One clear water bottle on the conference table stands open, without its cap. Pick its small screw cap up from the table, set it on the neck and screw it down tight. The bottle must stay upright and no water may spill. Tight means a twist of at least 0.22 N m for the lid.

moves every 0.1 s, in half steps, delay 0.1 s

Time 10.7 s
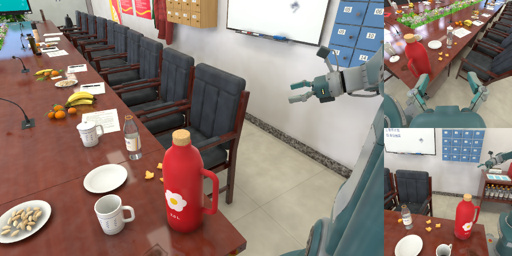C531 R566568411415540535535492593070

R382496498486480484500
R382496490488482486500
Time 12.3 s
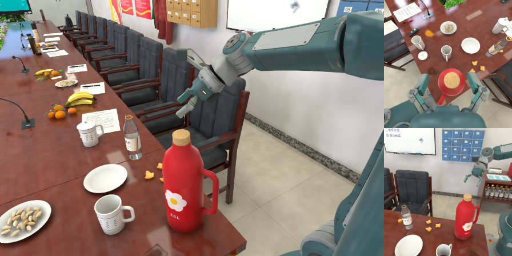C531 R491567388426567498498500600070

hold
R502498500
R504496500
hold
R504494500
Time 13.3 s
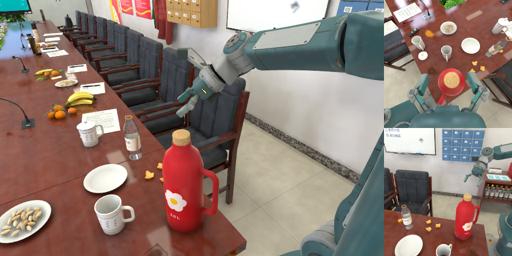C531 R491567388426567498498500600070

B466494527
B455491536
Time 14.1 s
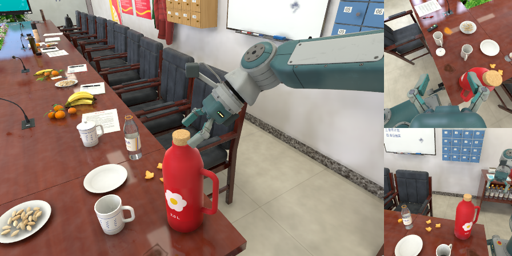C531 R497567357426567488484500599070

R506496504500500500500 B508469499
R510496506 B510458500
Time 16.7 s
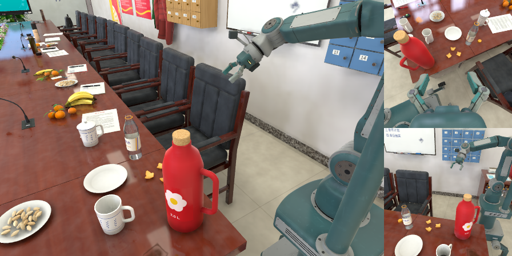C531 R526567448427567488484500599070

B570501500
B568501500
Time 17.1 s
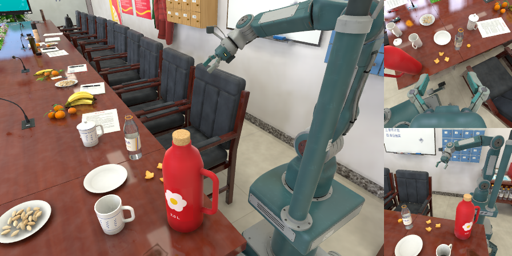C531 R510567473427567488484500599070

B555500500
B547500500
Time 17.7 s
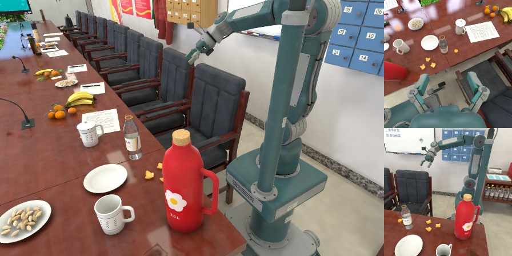C531 R494567500427567488484500599070

hold
hold
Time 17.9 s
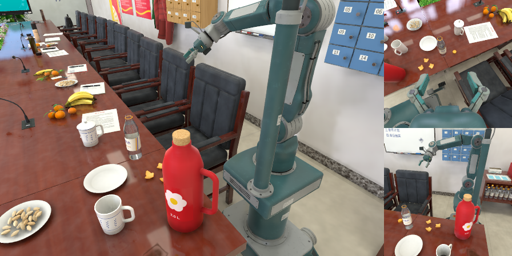C531 R492567502427567488484500599070

hold
hold
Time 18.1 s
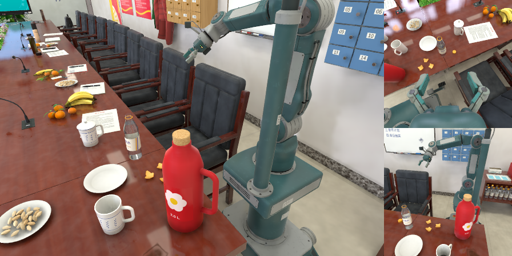C531 R492567502427567488484500599070

hold
R482516504500496502500
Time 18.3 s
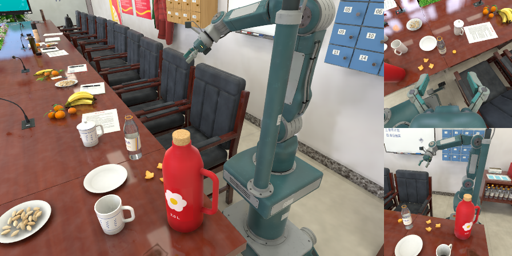C531 R492567502427567488484500599070

R460538509498490504500
R440560513496488506500
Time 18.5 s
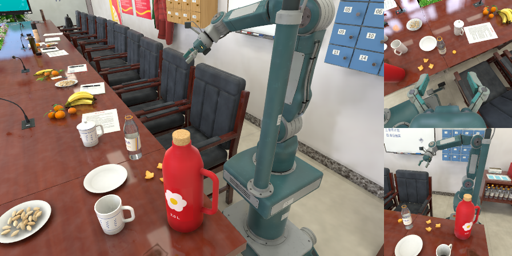C531 R491568502426567488483500599070

R432574515498488508500
R426586515498488506500
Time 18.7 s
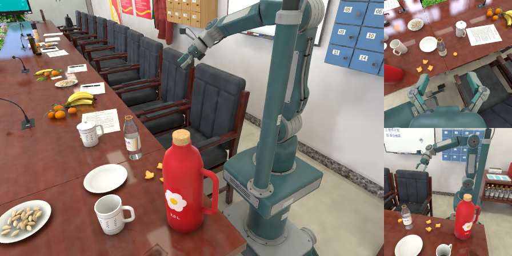C531 R484575504426565483479501598070

R424592513498488506500
R424598509498490506500
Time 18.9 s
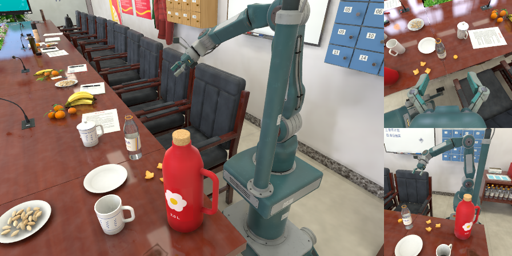C531 R476584506425563479474501597070

R426600507500492504500
R428602505500494502500
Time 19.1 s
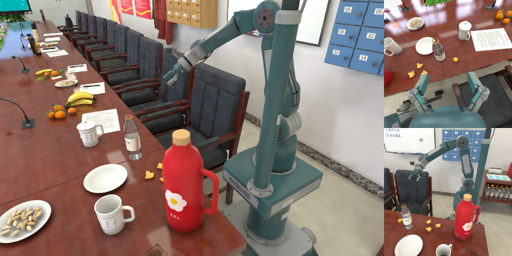C531 R468595507425562476470501595070

R432602505500494500500
R436606503502494500500
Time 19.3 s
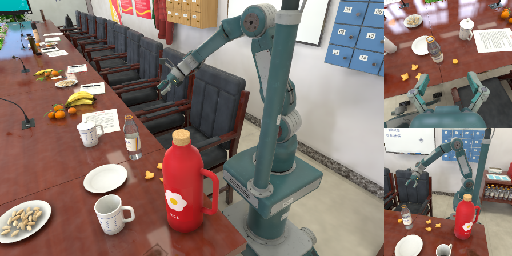C531 R460606507425561474468501595070

R438608501502496500500
R442610501502496498500
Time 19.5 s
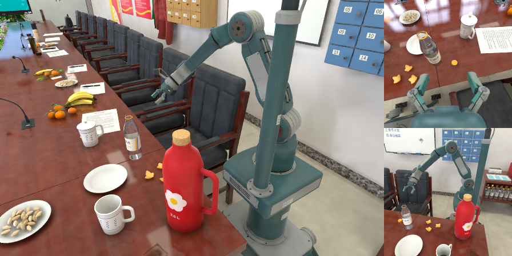C531 R452618508426562472465501594070

R446610501504496496500
R454600499504496496500
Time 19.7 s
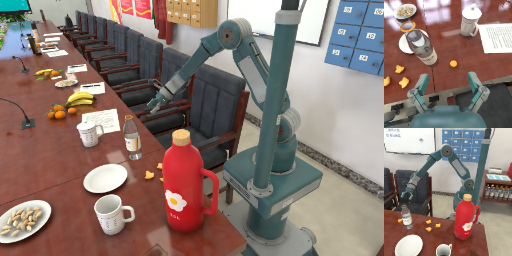C531 R446630508427563471464501593070

R462588499
R474568498502500500500
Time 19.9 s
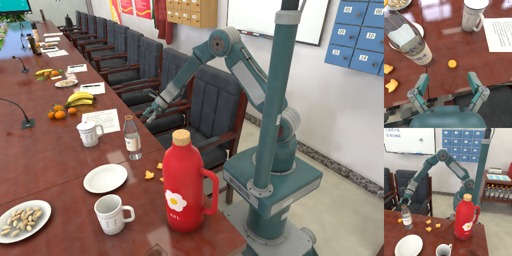C531 R440642508429564471462500592070

R484550498
R492524500500500500500
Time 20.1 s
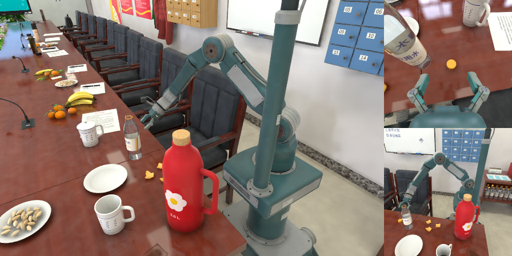C531 R437650507430565471462500592070

R498504500
hold
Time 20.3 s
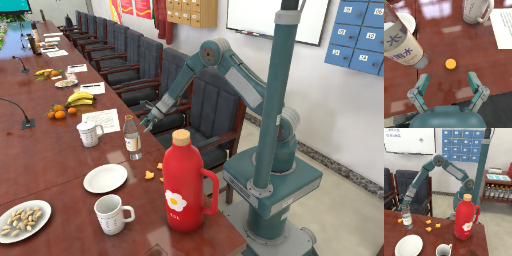C531 R436654507430565471462500592070

hold
hold
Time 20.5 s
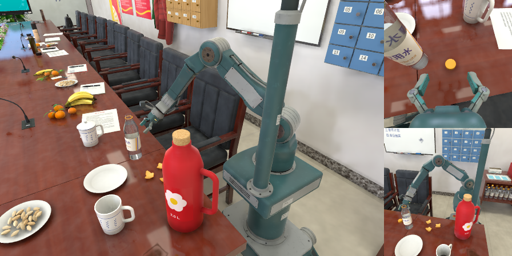C531 R436654507430565471462500592070

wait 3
R502494498
hold
hold
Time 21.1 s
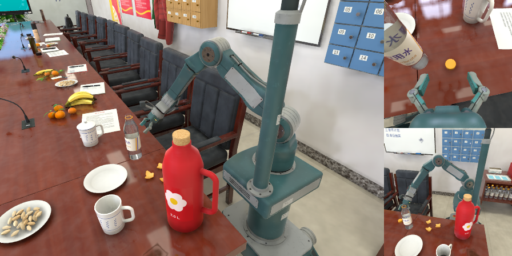C531 R436654507430565471462500592070

hold
R488514496
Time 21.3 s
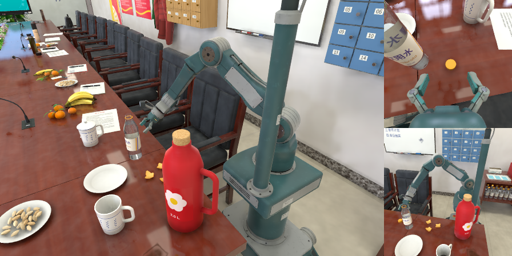C531 R436653507430565471462500592070

R474532492500500500495
R464544491
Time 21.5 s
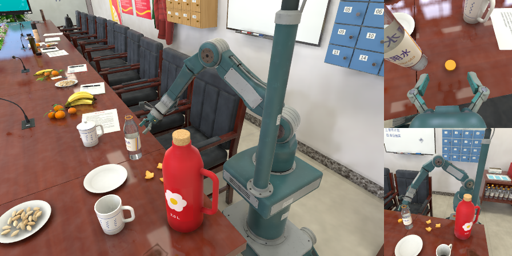C531 R434656507430565471462500592070

R464546491500500500489
R472546490
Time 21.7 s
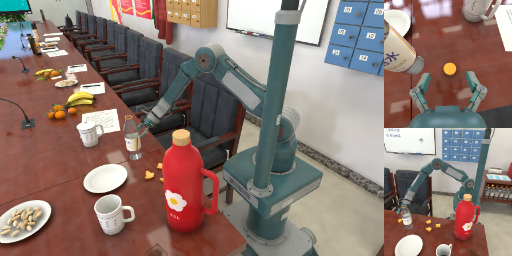C531 R430661506430565470461500592063

R480538492500500502494
R488528496
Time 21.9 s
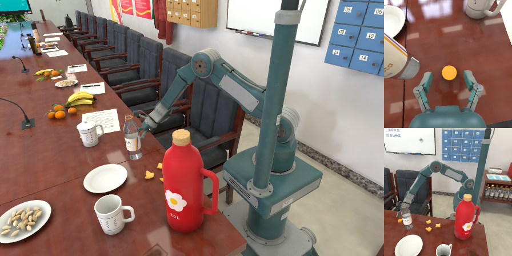C531 R427666505430565470461500592057

R496518496
R500506498
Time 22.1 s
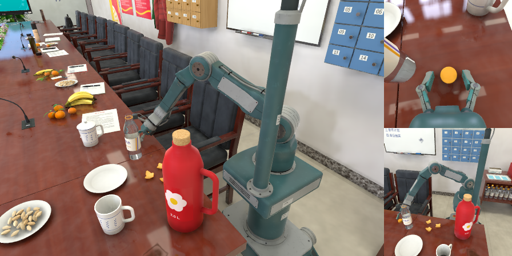C531 R425670505430564470461500592053

hold
R502496500
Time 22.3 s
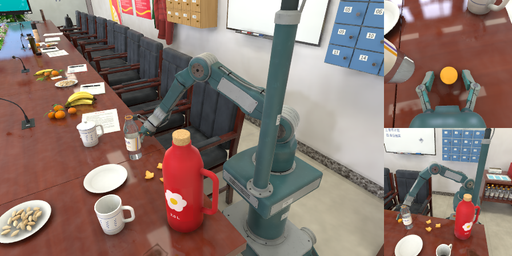C531 R425670504430564470461500592053

R502496500500500500460
R502496500500500500460
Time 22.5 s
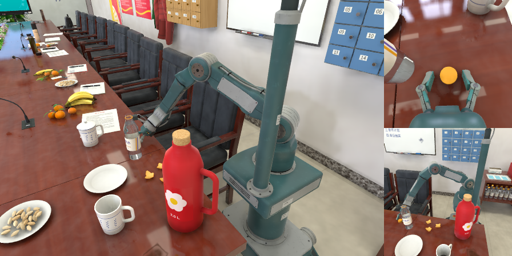C531 R425670504430564470461500592053

R502496498500500500460
R502496498500500500460
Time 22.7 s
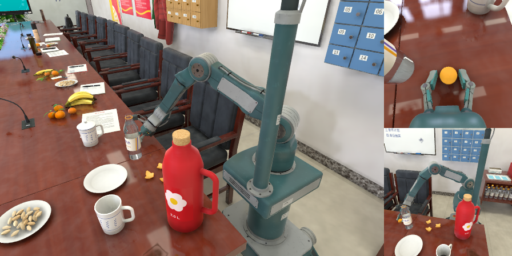C531 R425670505430565470461500592034

R502496498500500500490
R502496500502500500490
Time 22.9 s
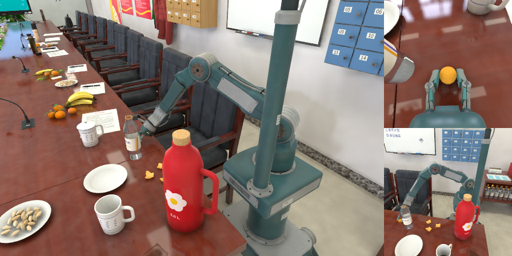C531 R425670504430565470461500592031

R502496500502500500490
R504496500500500500500
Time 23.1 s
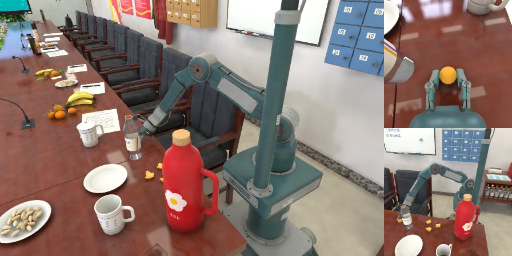C531 R425670504430565471461500592031

hold
hold
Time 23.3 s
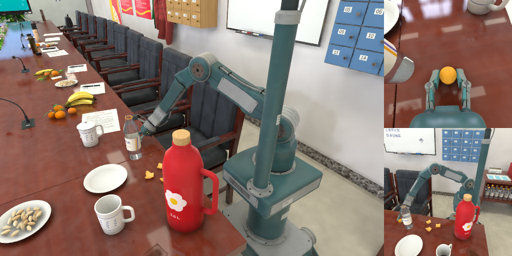C531 R425670504430565471461500592031

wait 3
R506472500
R512444502
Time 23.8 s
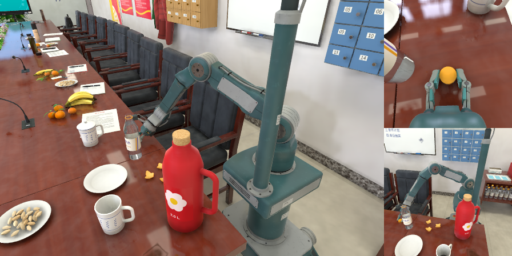C531 R425670505430565471461500592031

R518418502
R522408502500502500500
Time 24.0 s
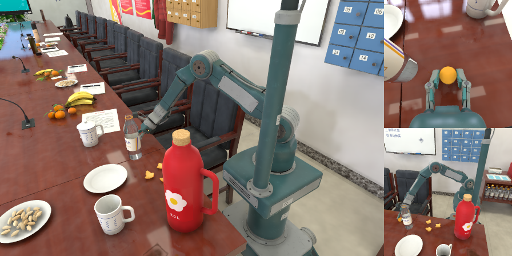C531 R426665505430565471461500592031

R528400500
R532398495
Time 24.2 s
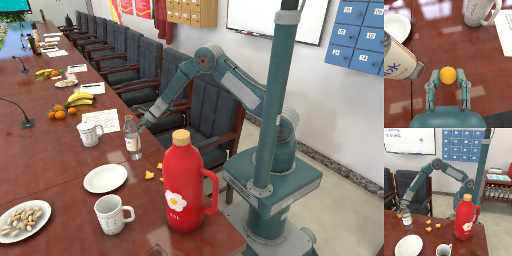C531 R428655505429565471462500593031

R536398491
R538400487500502500500
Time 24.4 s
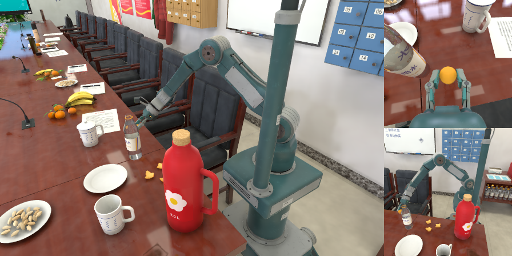C531 R431645505429565472463500593031

R542404481
R546408473
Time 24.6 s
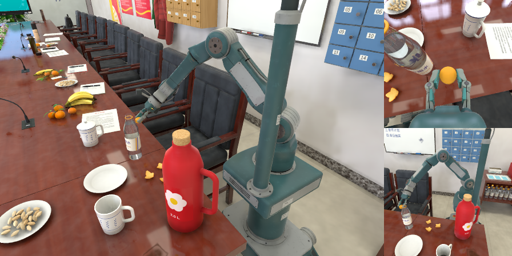C531 R435634504429565472463500593031

R547414463
R543420451
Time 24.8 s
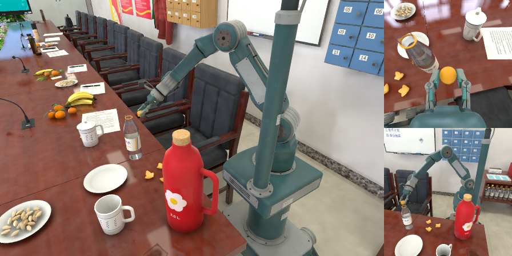C531 R440625501429565473464500593031

R531436439498502500500
R513454434
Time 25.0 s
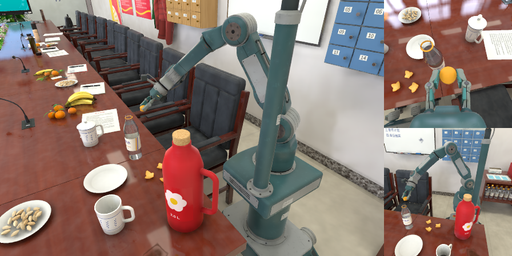C531 R444616496429565473464499593031

R497472442500500500500
R487486456
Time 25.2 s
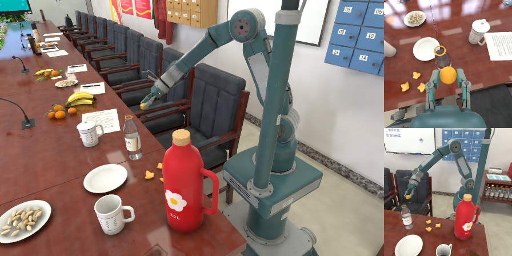C531 R446611489429565473465500594031

R490496476
hold
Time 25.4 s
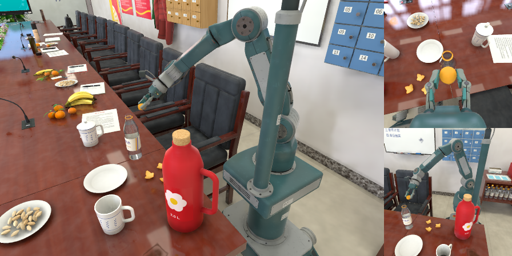C531 R444610484429565473464500593031

R502496498
hold
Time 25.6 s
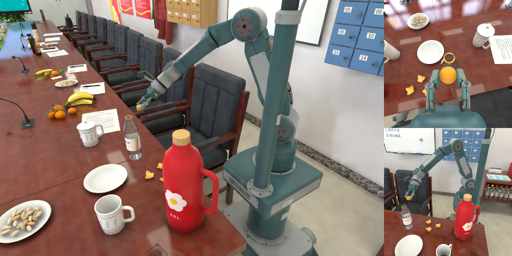C531 R443610483429565473464500593031

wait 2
R492496498496500508500
R482498494494500518500
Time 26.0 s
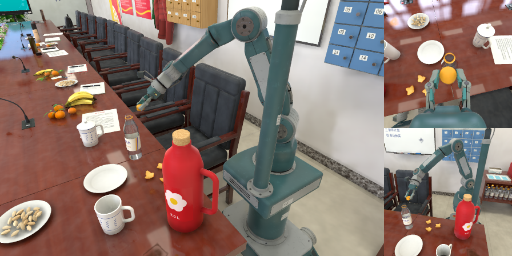C531 R443610483429565473464500593031

R474502490490500524500
R472504488488500526500
